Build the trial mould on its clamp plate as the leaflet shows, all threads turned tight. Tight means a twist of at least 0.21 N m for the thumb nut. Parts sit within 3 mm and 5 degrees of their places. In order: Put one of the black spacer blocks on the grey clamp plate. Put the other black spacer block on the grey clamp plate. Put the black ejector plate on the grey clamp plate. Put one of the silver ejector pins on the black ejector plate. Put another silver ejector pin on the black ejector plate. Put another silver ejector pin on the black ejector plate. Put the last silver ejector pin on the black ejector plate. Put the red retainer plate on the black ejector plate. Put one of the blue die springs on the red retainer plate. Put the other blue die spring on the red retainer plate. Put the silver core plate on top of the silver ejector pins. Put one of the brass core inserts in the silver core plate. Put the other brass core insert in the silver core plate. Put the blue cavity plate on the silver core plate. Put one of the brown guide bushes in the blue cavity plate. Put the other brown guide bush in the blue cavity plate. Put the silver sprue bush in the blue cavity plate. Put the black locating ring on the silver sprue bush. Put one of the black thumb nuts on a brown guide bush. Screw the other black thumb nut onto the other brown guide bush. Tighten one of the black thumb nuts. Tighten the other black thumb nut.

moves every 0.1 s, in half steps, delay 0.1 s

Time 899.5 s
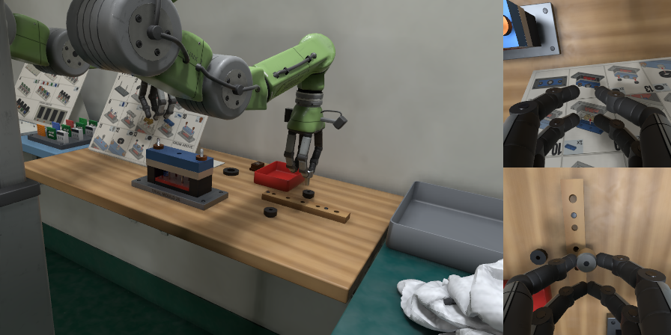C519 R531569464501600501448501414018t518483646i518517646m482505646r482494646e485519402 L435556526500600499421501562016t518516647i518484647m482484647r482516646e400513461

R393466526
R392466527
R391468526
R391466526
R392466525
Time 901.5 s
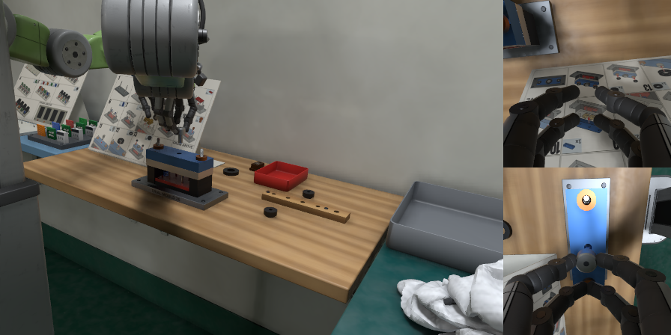C519 R456556483500600500448500414018t518483646i518516646m482505646r482495645e466514409 L435556526500600500422500562016t518516647i518484647m482484647r482516646e400514461

R500512497
hold
hold
hold
hold
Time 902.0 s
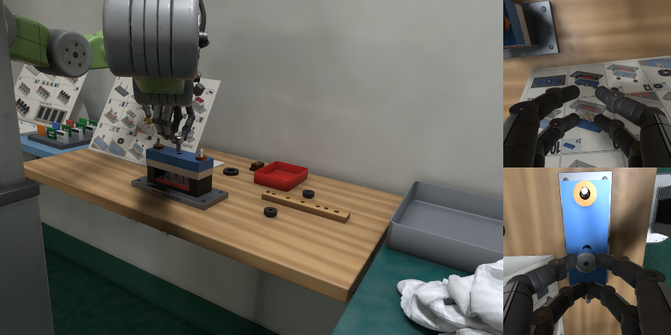C519 R455560483500600500448500414018t518483646i518516646m482505646r482495645e466517409 L435556526500600500422500562016t518516647i518484647m482484647r482516646e400514461

R502498497
L502498497
hold
R501500496
hold
hold
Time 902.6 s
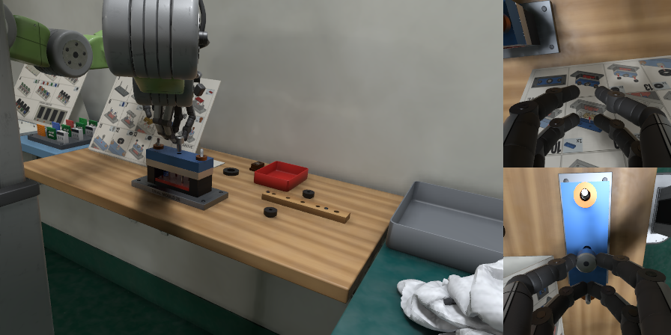C519 R455561483500600500448500414018t518483646i518516646m482505646r482495645e466517409 L435556526500600500422500562016t518516647i518484647m482484647r482516646e400514461

R500502497 Lt500505500i500495500m500495500r500505500
R501506496503500500500 Lt500511500i500490500m500489500r500511500
R501508496 Lt500514500i500486500m500486500r500515500
R501508496
R500508497
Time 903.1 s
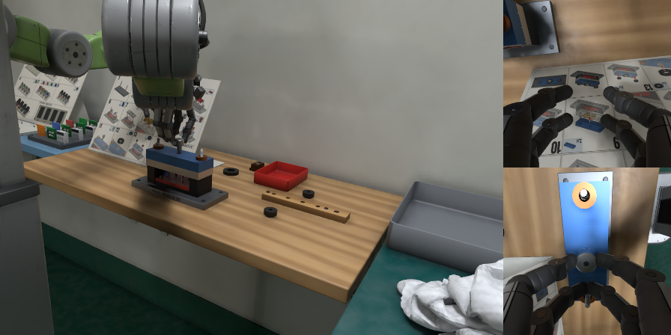C519 R456562483500600501448501414018t518483646i518516646m482505646r482495645e466518407 L435556526500600500422500562038t518527647i518474647m482474647r482527646e400514461

R500510497
R500514497
R500516497
R500516497
R500514497
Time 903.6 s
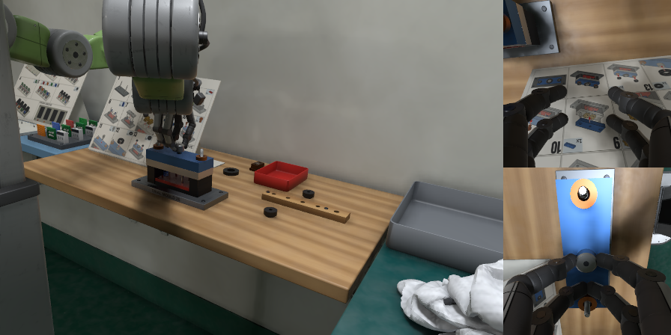C519 R456566482500600501448501414018t518483646i518516646m482505646r482495645e466520407 L435556526500600500422500562045t518531647i518469647m482470647r482531646e400514461

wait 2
R500500497
hold
Rt500513495i500483493m500484492r500516492
Rt500504499i500494499m500494498r500506498
Rt500499500i500501500m500501500r500499500
Rt500499500i500501500m500501500r500499500
Rt500498499i500502499m500502499r500498499
Rt500498500i500502500r500498500
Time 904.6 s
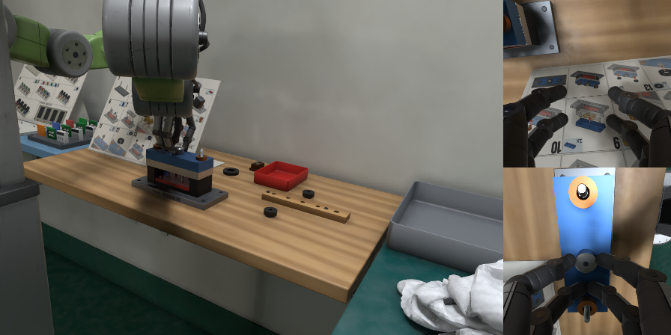C519 R456567482500600501448501414022t518480647i518518647m482507646r482493646e466521407 L435556526500600500422500562045t518531647i518469647m482470647r482531646e400514461

R501496498t500495500i500506500m500507500r500493500
R501476498t500494500m500513500r500487500
R502454497t500497500i500504500m500513501r500488501
R516446500500498500500t500501500i500500501
R531452499500496500500t500503500i500498500
